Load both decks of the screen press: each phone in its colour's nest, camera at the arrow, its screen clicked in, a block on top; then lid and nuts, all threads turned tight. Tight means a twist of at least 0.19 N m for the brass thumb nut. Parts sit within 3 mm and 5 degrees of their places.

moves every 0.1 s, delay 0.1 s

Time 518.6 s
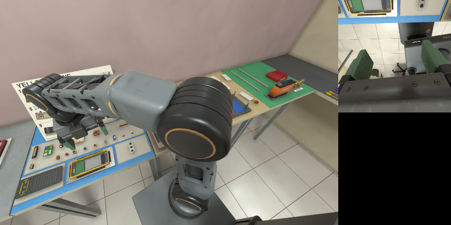C547 R432596312499600500584501555094e511536283 E467547

hold
R500502500
R500509500e500509500
R500517500e500518500
R500524500e500523500
R500526500e500522500
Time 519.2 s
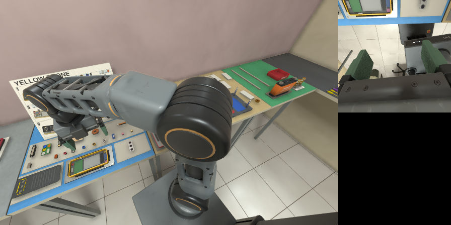C547 R432597311499600500584500555094e510535283 E467547

R500525500e500521500
R500523500e500522500
R500522500e500522500
R500521500e500522500
R500517500e501522500
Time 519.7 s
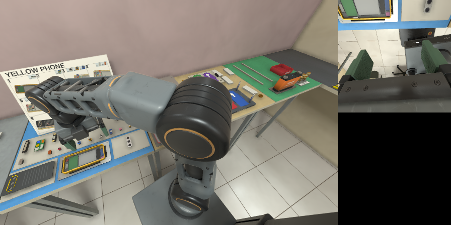C547 R431598311499600500584501555094e510535283 E467547

R500508500e501515500
hold
hold
hold
hold
